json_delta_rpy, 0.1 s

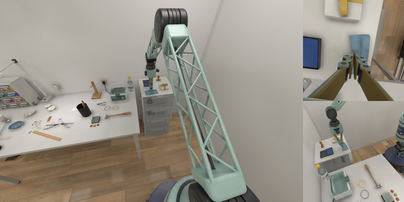R 969 28 176, -1 0 -100, -100 0 1, 1. Camera 62 194 829, 73 -14 -67, -19 -98 0

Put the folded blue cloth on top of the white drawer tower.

{"arm": {"position": {"x": 8.4, "y": 0.0, "z": -3.0}, "grip": 0.00}}
